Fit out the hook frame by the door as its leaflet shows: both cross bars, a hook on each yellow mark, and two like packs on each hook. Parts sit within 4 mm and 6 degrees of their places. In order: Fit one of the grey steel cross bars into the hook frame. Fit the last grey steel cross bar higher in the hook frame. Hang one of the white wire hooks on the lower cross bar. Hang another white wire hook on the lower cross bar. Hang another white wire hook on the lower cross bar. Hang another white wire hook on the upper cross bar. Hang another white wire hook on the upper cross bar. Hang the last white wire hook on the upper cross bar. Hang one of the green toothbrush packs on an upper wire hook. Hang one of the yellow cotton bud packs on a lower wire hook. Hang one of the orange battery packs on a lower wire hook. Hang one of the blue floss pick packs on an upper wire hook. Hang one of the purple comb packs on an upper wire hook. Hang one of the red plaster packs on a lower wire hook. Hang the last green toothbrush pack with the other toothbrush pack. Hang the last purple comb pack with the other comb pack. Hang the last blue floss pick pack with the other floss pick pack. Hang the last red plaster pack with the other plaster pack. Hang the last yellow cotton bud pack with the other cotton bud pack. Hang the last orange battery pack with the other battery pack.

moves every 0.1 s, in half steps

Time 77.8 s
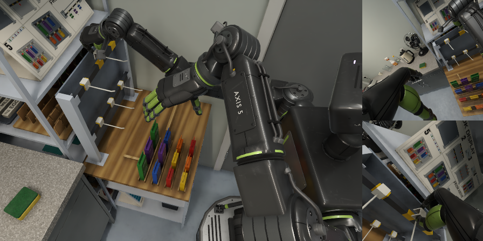C553 R430646431491594534405482525008t515530625i516561626m507545563r490542556l478542551e520645398 L501616342500600500600500497096t515512623i521394624m504394625r487393622l472396602e538591268

Rt502515496r500501499
hold
hold
R501500496503502496500
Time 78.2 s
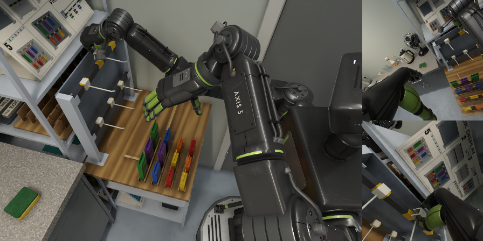C553 R430646431491594534405482526008t516530625i516561626m507545563r490543556l478542551e520645398 L501616342500600500600500497096t515512623i521394624m504394625r487393622l472396602e538591268

R497506495505502493500
R495510495505502493500
R497512495505502495500
R501516496
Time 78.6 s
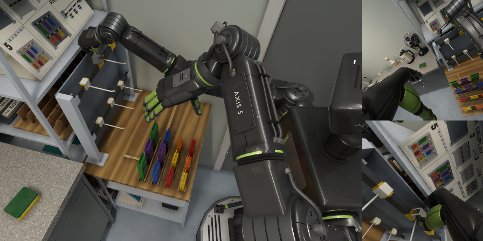C553 R429649431497593537405486527008t516530625i516561626m507545563r490543556l478542551e520642396 L501616342500600500600500497096t515512623i521394624m504394625r487393622l472396602e538591268

R503518496502500498500
R504522499
R505526497
R505524497
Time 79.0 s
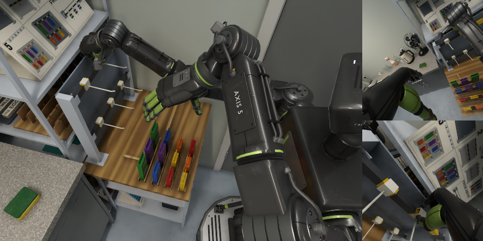C553 R429654431497593538405486527007t516530625i516561626m507545563r490543556l478542551e520647397 L501616342500600500600500497096t515512623i521394624m504394625r487393622l472396602e538591268

R505518497
R505508497
hold
hold
hold
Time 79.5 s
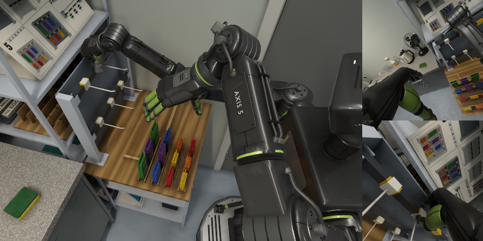C553 R429656431497593538405486527007t516531625i516561626m507545563r490543556l478542551e520649397 L501616342500600500600500497096t515512623i521394624m504394625r487393622l472396602e538591268

R504498499498500500500t501507498i501493498
Rt500499500i500499500
R507498497t500498500i500502500
R507496497502500500500t500496500i500504500
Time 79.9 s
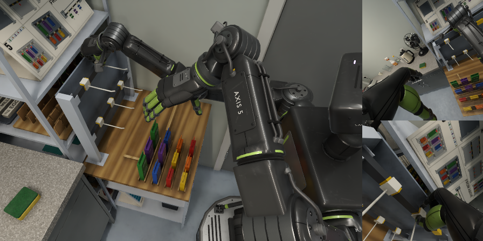C553 R429656431497593537405487527010t515529625i516563626m507545563r490543556l478542551e520649397 L501616342500600500600500497096t515512623i521394624m504394625r487393622l472396602e538591268

R507488497t500493500i500508499m500500502r500499502l500499501
R507478497t500499500i500502499
R516468501t500496500i500505500m500499506r500498506l501498505
R529468507502500500500t500498500m500500506r500499504l501499504
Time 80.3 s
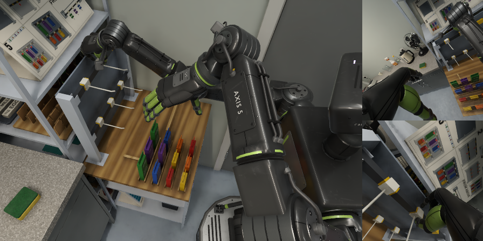C553 R430653431497593538405486526016t515525625i516568625m507544565r490541558l478541553e520648397 L501616342500600500600500497096t515512623i521394624m504394625r487393622l472396602e538591268

R551486521504502501500m500500506
R572510531506502501500t500499500m500500506r500500502l501498503
R583536537506500499500r500500502
R585550539504500499500i499499500m500500502r500500502l501499503
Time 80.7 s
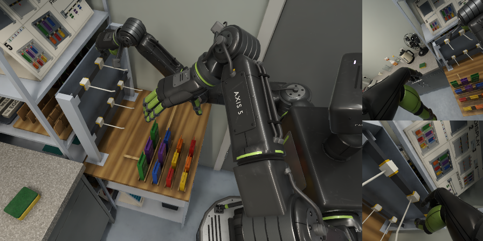C553 R443655437496591541405484526019t515523625i516571626m507544573r490541562l479538557e524664403 L501616342500600500600500497096t515512623i521394624m504394625r487393622l472396602e538591268

R581562538504502499500m500500501r500500502
R577570538506502499500r500500502
R570574539r500500502l500501501
R568578538504500499500
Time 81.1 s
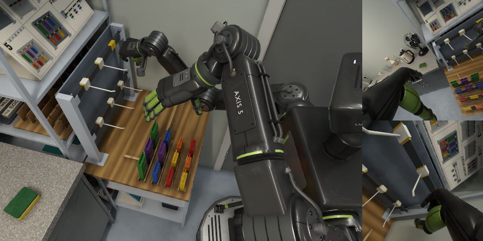C553 R458667445496590544405483526019t515523625i515570626m507544574r490541565l479538559e535684411 L501616342500600500600500497096t515512623i521394624m504394625r487393622l472396602e538591268

R568578538507500497500
R567580536507502497500
R567580534504502499500e574570509
R566580532504502501500
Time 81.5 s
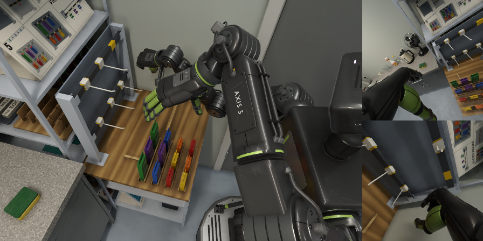C553 R472685454498588548405483526019t515523625i515570626m507544574r490541565l479539559e550700415 L501616342500600500600500497096t515512623i521394624m504394625r487393622l472396602e538591268

R566584530506500499500
R566582528506500499500
R566582528506502499500
R566582530506502501500
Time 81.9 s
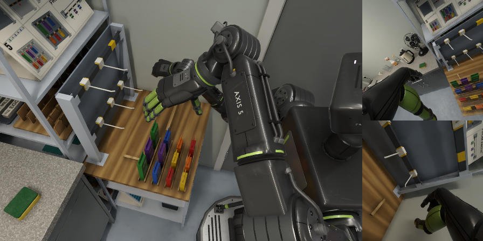C553 R488705461498585552405482526019t515523625i515570626m507544574r490541565l479539559e570712415 L501616342500600500600500497096t515512623i521394624m504394625r487393622l472396602e538591268

R566582530504500501500
R566582528504500499500
R564584527506502499500
R560582527506502501500
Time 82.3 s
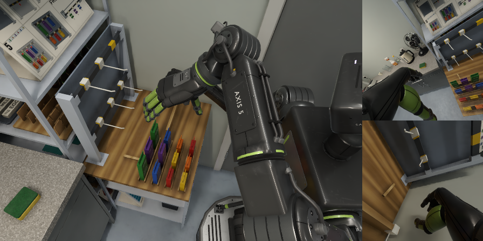C553 R501723468498583555405481526019t515523625i515570626m507544574r490541565l479539559e589719412 L501616342500600500600500497096t515512623i521394624m504394625r487393622l472396602e538591268

R549574521504500501500
R534566512
R517546505502500498500
R506528501
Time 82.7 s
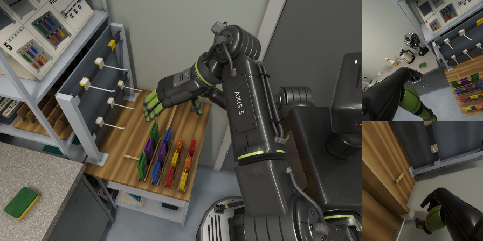C553 R509737472498582557405480526019t515523625i515570626m507544574r490541565l479539559e599721408 L501616342500600500600500497096t515512623i521394624m504394625r487393622l472396602e538591268

R500510498
hold
hold
hold
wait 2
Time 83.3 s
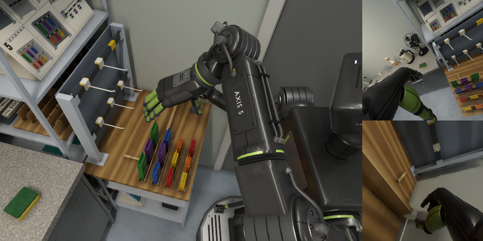C553 R509739472499582557405480526019t515523625i515570626m507544574r490541565l479539559e599721408 L501616342500600500600500497096t515512623i521394624m504394625r487393622l472396602e538591268

R500496498
hold
R500496498
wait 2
R500504500
R500512500502500502500
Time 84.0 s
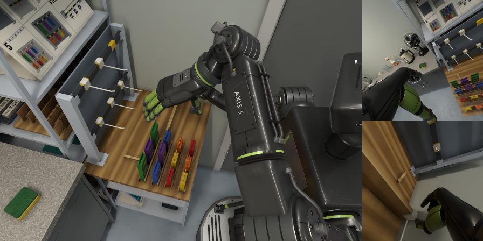C553 R508740472499582557405480526019t515523625i515570626m507544574r490541565l479539559e599721408 L501616342500600500600500497096t515512623i521394624m504394625r487393622l472396602e538591268

R500522498
R502528498
R502522498498500502500
R502516498t500506500i500493500
